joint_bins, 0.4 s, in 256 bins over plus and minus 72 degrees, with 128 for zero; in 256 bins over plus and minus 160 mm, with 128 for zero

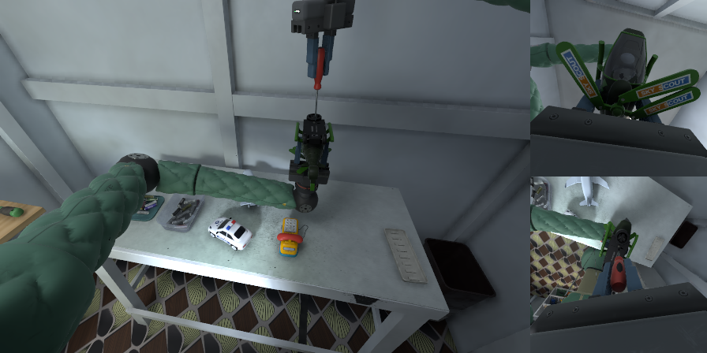R joints 114 29 -84 103 113 -105 -137, 670 -17 569, 1 -7 -100, 57 -82 6, 22. L joints 73 26 -100 106 -111 -102 96, 651 -29 397, 0 1 100, -1 100 -1, 57. Torso joints 669. Base. Head 9 39. Camera 150 13 688, 76 13 -64, 16 -99 0

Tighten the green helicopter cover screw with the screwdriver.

129 128 127 128 128 129 122 0 128 128 128 128 128 128 128 109 128 128 128 128 128 128
